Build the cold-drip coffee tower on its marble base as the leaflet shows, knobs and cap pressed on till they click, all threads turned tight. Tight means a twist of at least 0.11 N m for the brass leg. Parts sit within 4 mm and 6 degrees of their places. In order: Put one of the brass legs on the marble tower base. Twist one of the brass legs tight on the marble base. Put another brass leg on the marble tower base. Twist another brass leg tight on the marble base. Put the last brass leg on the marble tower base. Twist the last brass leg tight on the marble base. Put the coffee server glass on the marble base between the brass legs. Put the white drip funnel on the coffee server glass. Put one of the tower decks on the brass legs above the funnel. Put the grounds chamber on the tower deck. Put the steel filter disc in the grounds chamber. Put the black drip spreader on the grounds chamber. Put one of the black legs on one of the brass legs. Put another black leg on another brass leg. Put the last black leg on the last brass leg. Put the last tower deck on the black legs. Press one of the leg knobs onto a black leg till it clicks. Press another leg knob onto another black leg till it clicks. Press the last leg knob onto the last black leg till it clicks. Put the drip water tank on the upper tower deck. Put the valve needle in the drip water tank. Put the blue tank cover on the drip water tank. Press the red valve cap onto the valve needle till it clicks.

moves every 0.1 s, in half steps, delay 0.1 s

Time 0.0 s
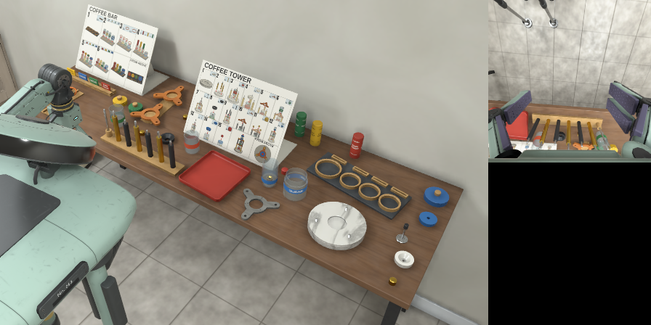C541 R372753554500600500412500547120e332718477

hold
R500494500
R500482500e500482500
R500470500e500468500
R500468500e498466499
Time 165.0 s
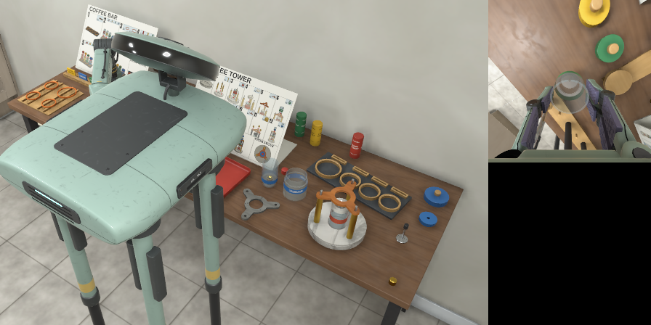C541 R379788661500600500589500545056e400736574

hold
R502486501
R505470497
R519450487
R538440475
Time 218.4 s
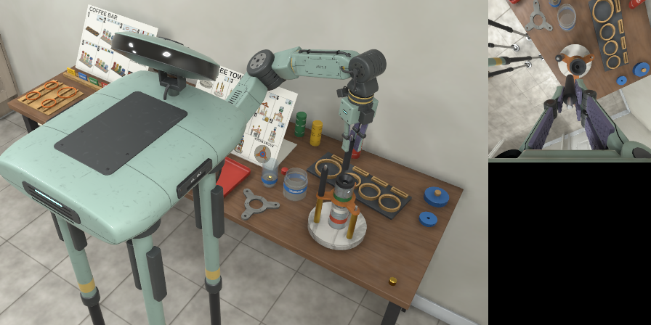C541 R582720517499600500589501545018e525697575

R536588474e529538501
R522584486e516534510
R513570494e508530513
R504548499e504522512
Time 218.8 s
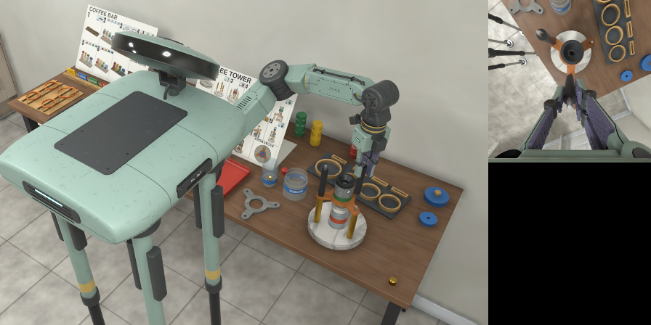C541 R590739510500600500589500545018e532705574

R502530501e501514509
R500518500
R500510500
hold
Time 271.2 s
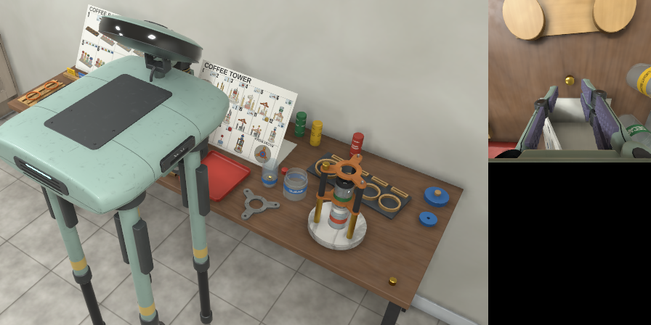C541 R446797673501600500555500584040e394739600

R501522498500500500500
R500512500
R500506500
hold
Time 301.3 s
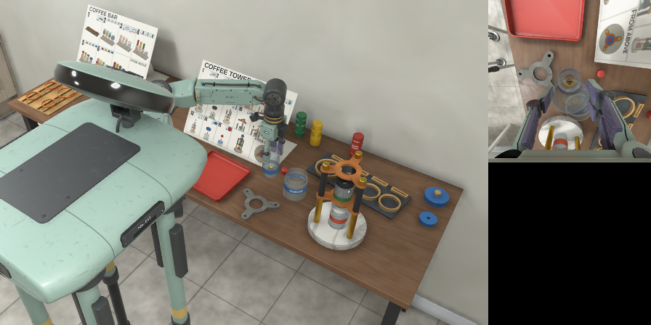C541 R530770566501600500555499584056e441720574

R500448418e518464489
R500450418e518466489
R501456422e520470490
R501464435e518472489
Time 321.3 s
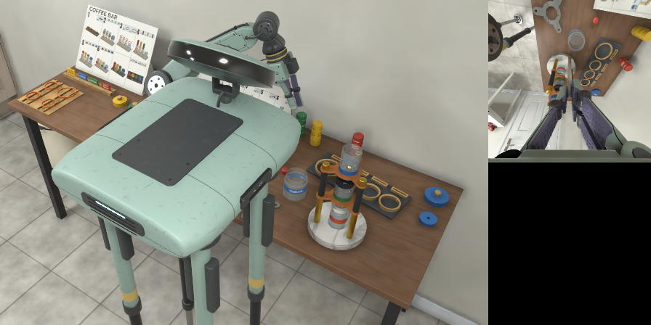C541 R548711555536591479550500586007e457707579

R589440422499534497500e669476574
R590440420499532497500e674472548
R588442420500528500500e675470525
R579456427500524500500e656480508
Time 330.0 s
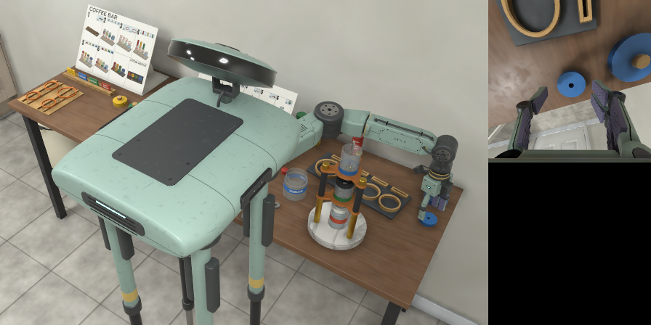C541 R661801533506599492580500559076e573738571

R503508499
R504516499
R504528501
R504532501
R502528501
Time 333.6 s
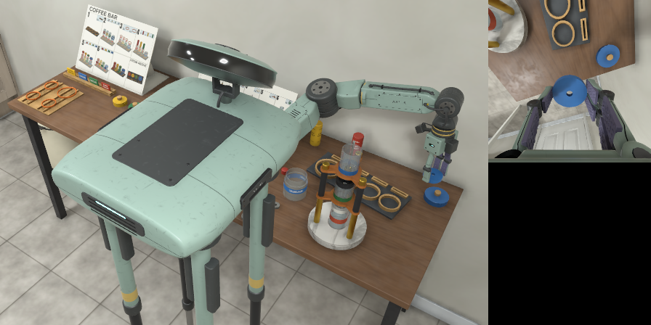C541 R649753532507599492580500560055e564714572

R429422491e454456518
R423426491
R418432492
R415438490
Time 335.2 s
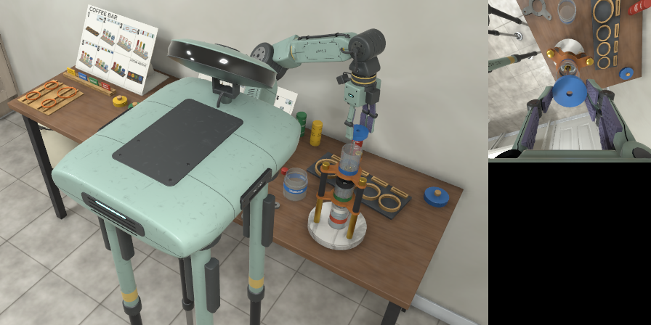C541 R584711524507599492580499560055e524695585

R496514501
R499508502
R502504501
hold
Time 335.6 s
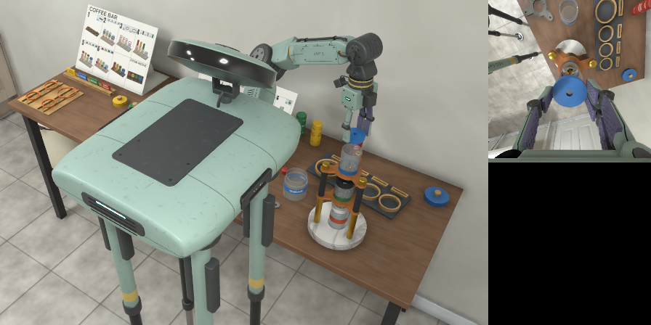C541 R583714524506599492580500560055e523696586

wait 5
R498502499
R497504501
R499508504
R501510503
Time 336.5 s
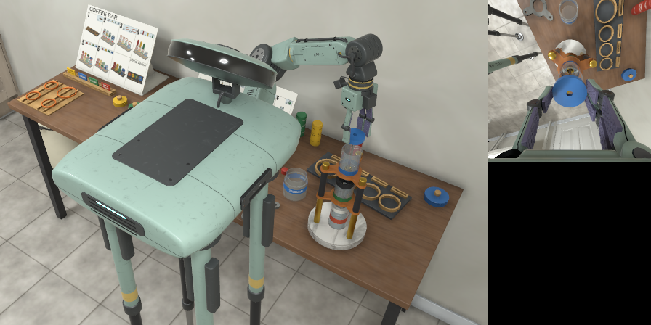C541 R583714524506599492580500560055e523697586

R500510500
R501510498
R500510500
R500510500
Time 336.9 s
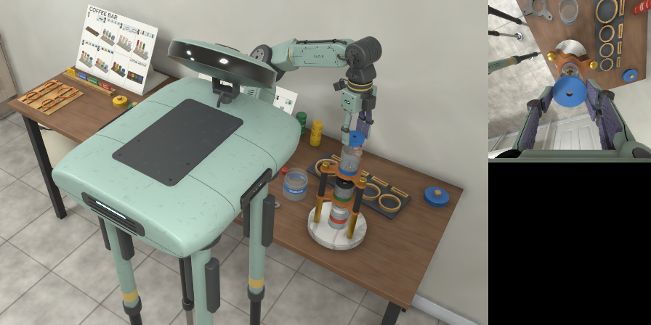C541 R583717524506599492580500560055e523698587

R500510500e493500502
R500510500
R500508500
R500510500
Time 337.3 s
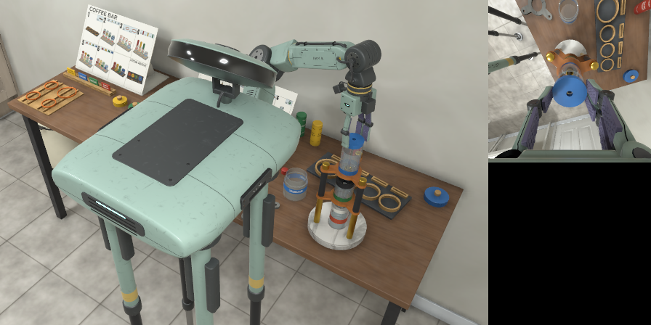C541 R583719525506599492580500560055e522698587

R500510500
R500510500
R500510500497500497500
R500510500492500493500
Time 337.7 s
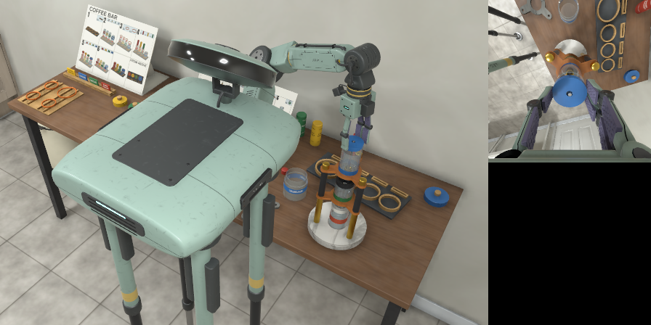C541 R583721524506599491580500560055e522700588

R500508500490500492500
R499506502488500492500
R499506502492500493500
R499506502495500496500
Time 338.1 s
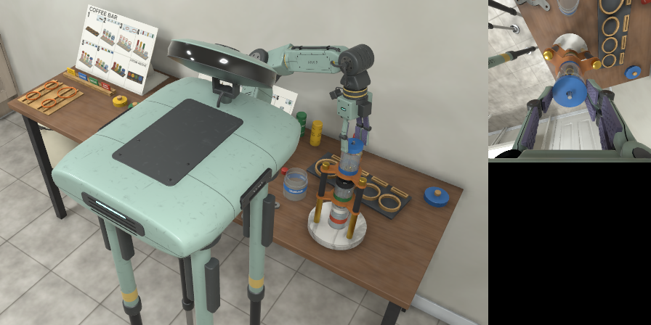C541 R583723525512598484580500560055e519705592

R499506502
R497504503
R497502503502500501500
R497504501505500504500
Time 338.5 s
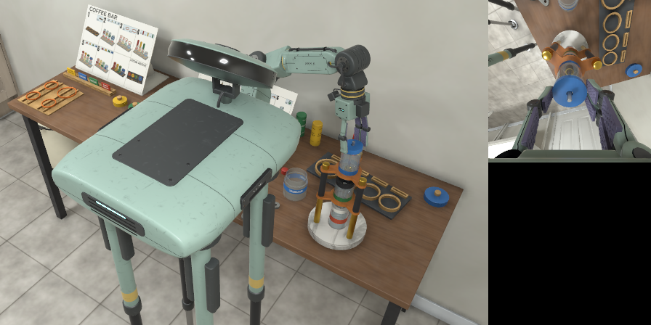C541 R583724525513598483580500560055e519706593

R501506498508500507500
R503506497510500508500
R503504497508500507500
R501504498509500505500
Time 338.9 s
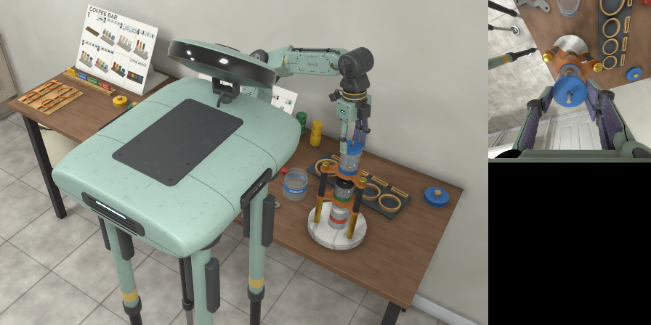C541 R583725525509599489580500560055e521703590

R501504498
hold
R500502500500500500500
hold
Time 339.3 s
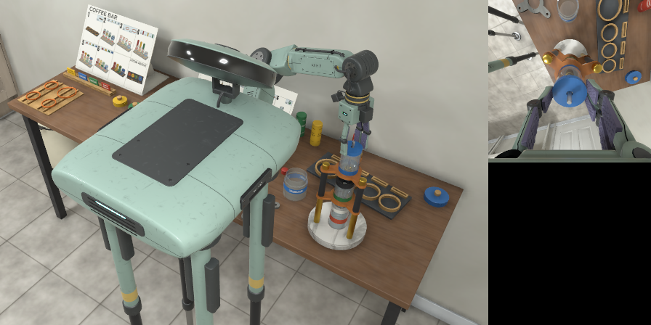C541 R583725525507599492580499560055e522701589

hold
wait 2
R500500500
R500498500
hold
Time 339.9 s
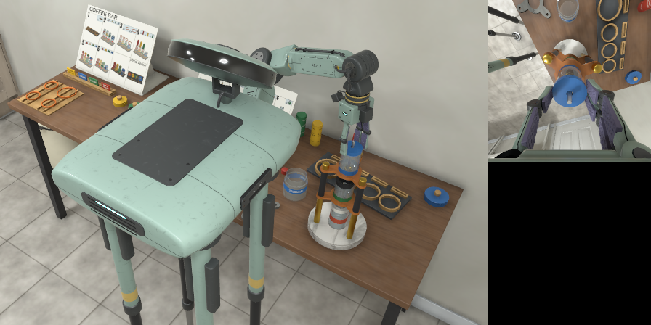C541 R583725525507599492580499560055e522701589

R500498500
hold
hold
R500500500500500500513
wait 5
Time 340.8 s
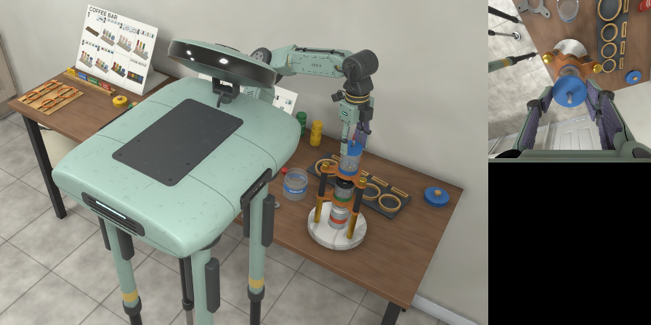C541 R583725525507599492580499560056e522701589

hold
hold
hold
hold
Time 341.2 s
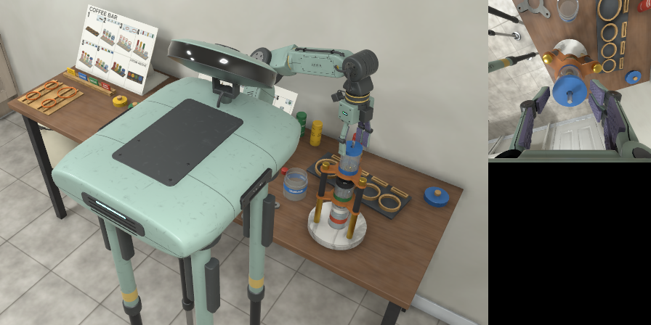C541 R583725525507599492580499560069e522701589

R500492500e497490495
R500480500e498486493
R497470501499496502500e497484491
R494468504499490502500e491482490
R485476514500480500500
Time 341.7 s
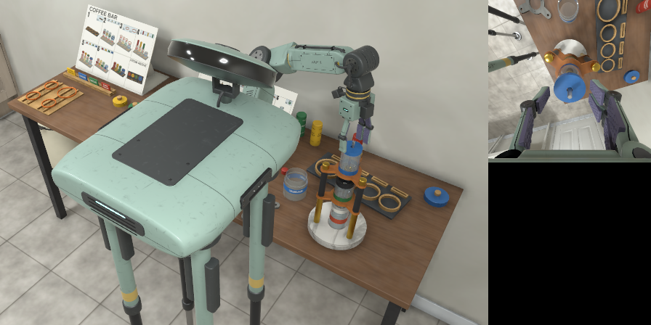C541 R583721525506599492580500560069e522699588

R471496524500472500500
R459520533500460500476
R453538539500450500500
R451544540500442500500e403508507
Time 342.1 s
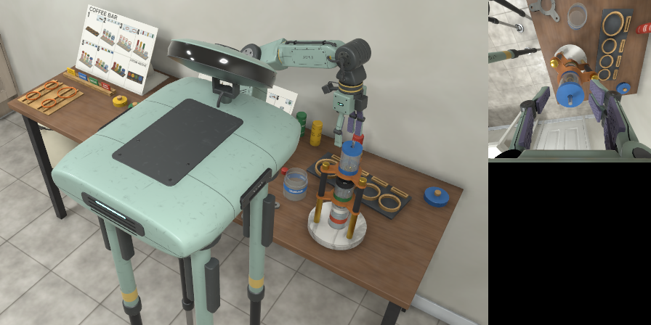C541 R578720529508599493565500576068e513698589

R454546537499440502500e409506501
R457546534499438502500e434526509
R461546533500438500500e442528508
R465544535500438500500e430514495
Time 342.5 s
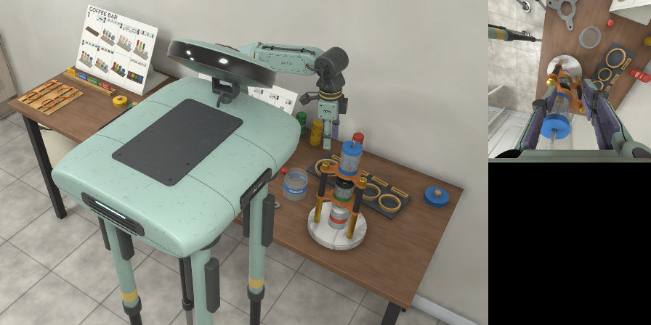C541 R567730537510599497526500597045e494701591

R466542533499438502500e425500483
R468542533499438502500e427498478
R471542535500440500500e445512488
R473542537500438500500e457522496
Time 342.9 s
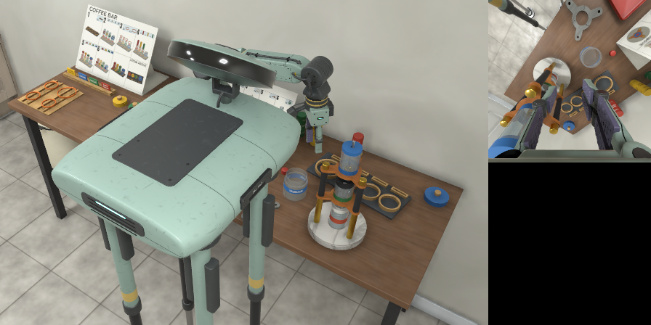C541 R560740545510599501480501598045e479703588

R475542536500438500500e457512490
R477540537499438502500e451496477
R478540539499438502500e461506485
R481540538500440500500e472520495
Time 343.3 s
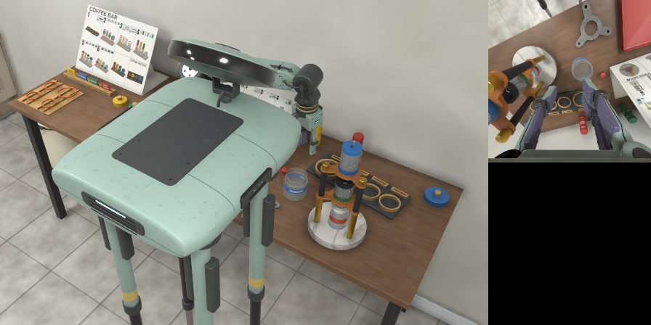C541 R554750554508600506434501575045e467706585

R482542540500438500500e472510489
R484540541502438501500e477512494
R487538540502438501500e485518501
R488540542500438500500
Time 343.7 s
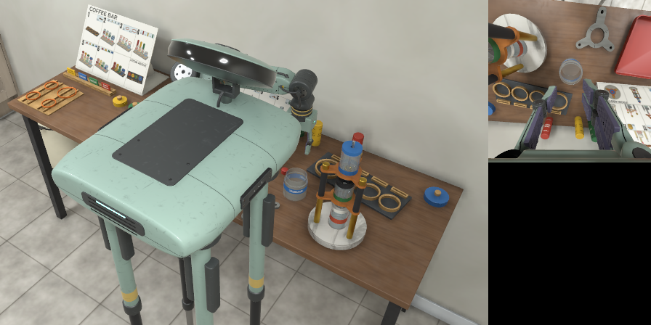C541 R551758561505600508409501542045e463709584

R489540545500438500500e486512497
R491540546502438501500e493522508
R493544546502438501500
R493546546500440500500
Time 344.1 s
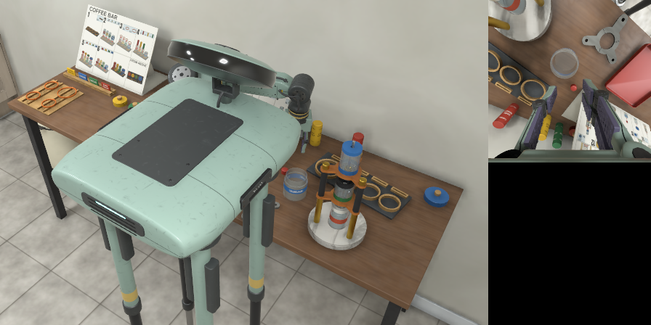C541 R548768572499600509400500490045e460713585

R491546546500440500500
R492552548502438501500e498530512
R493558546502438501500e502540518
R496564543500440500500
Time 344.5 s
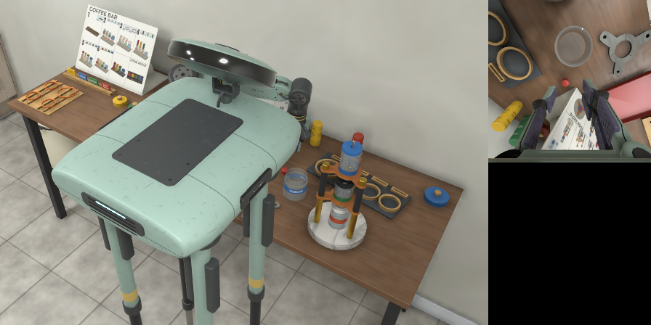C541 R547779582495600508415500447045e460718586

R495568539502444501500
R496570530503454499500
R497560520501470498500
R498548512500484500500
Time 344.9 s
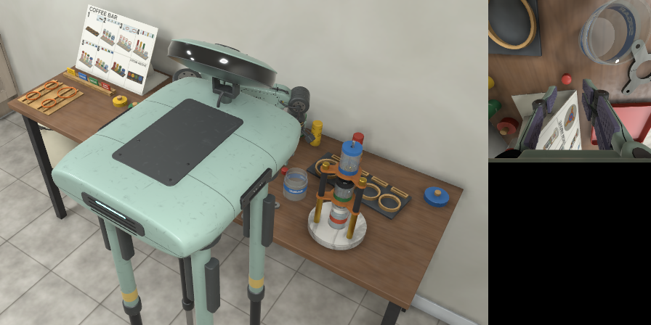C541 R546794590492600505441500419045e461723589

R501532504
R500520500
R498512499501500498500
R500506500
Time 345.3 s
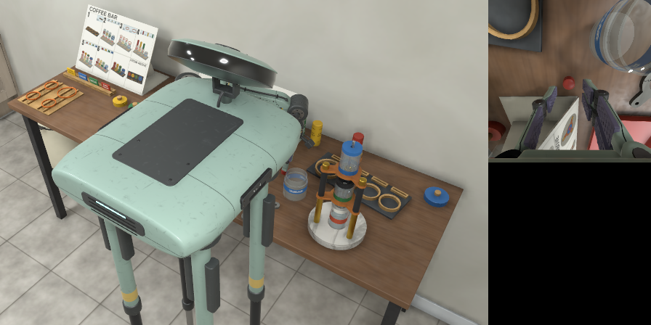C541 R545800591492600505445499417045e461726589

hold
hold
hold
R500508500
R501516503e508500503
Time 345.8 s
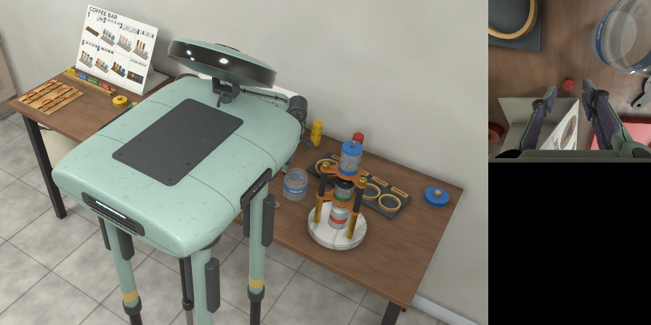C541 R546801591492600505445500417045e461726590

R501526503501500503500
R501530503
R502526501
R500516500500500500467
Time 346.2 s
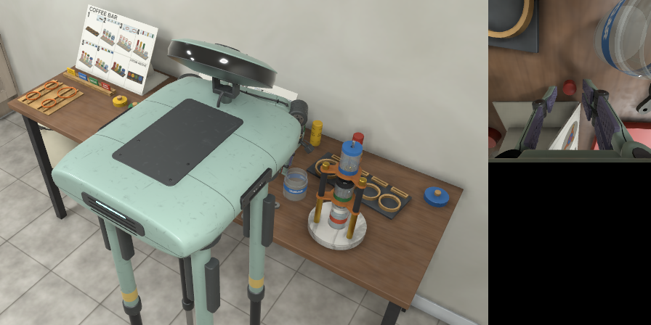C541 R546806591491599505445500417045e463727591

R500508500
R500506500
hold
hold
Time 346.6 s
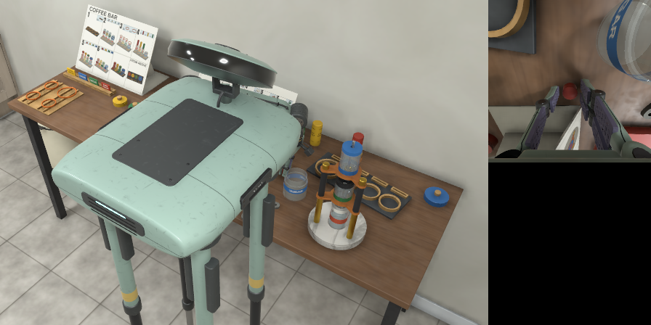C541 R546808591491599505445500417033e463729591

hold
hold
hold
R500486500
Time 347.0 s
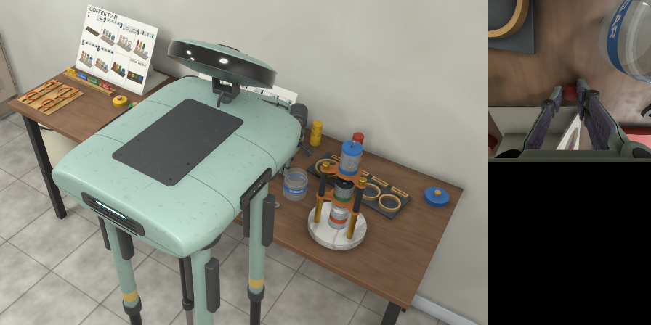C541 R546808591491599505445500417024e463729591

R500470500
R500464500
R500468500
R500482500
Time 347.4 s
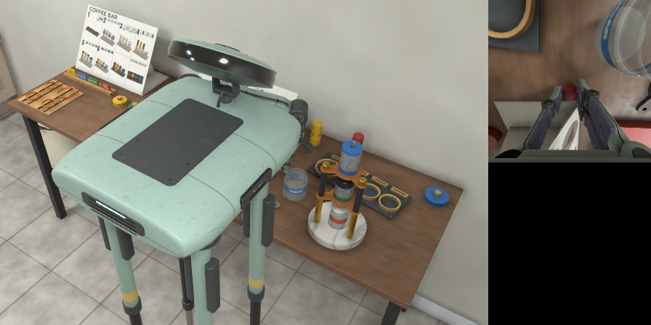C541 R546803591491599506445500417024e462726590

R500494500
hold
hold
R500488500
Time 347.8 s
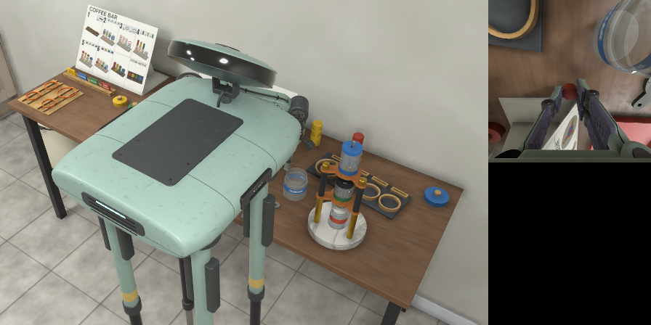C541 R546801591491599505445500417024e462725590

R500472500
R500444500e496468488
R501420498e495456484
R505400491e499450483
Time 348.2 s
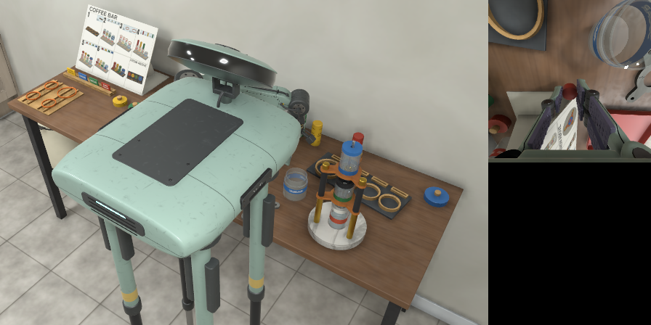C541 R546792591491599506445500417024e461722589

R509390486
R511398480
R512414477498502499500
R515426475500516500500
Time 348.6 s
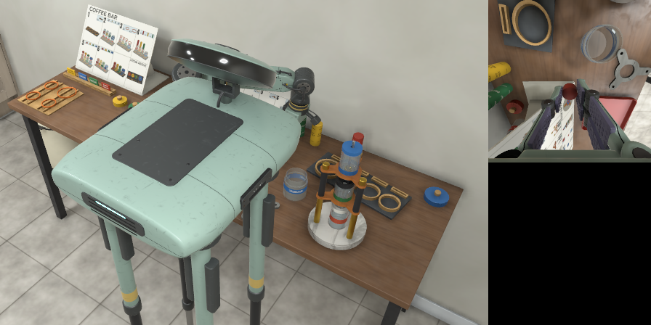C541 R548770588492599506445500417024e462712585

R516432472499534502500
R520436467499548502500
R523434463498558499500e525488506
R523438461498560499500e528492510
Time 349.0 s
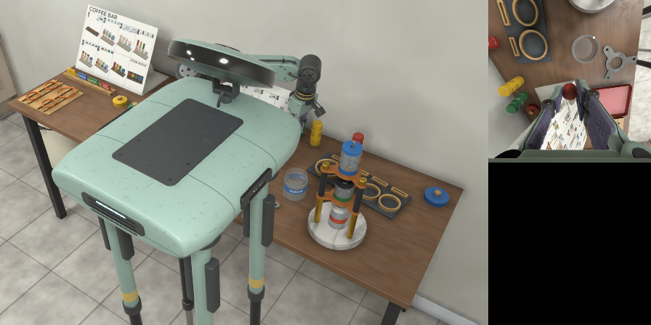C541 R551755582493599508424500435024e466708585

R522444459500562500500
R522454459500560500500
R525458458499562502500
R524462460499560502500
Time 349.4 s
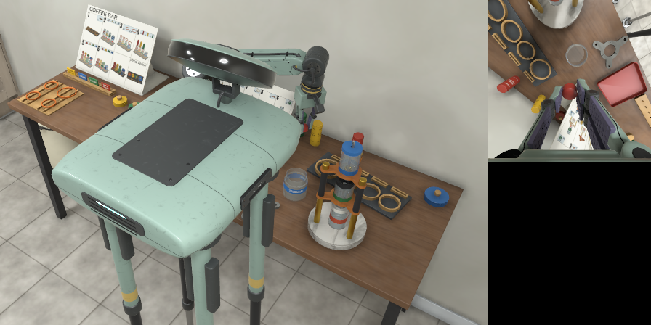C541 R556744573498599510403500475024e472707588

R524464460500560500500
R523466457498560499500
R523468457498560499500
R525470458500560500500
